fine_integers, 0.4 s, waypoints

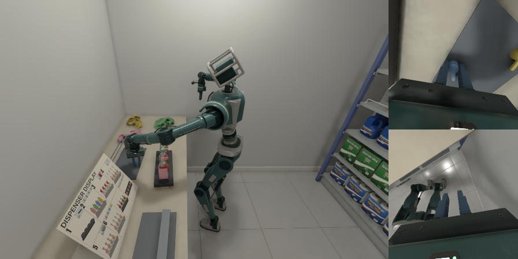R 332 -333 281, 0 0 -100, 18 -98 0, 22. L 508 428 22, 0 0 -100, 75 66 0, 23. Base. Camera -207 1205 883, 31 -81 -50, -93 -38 4
33247,-33291,28146,-31260,-2811,-74,2155,50844,42786,2234,12928,28588,15,2287,0,0,0

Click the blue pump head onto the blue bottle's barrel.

33280,-33284,28080,-31293,-2801,-279,2155,50844,42786,4734,12933,28589,17,1439,-65,-28,4
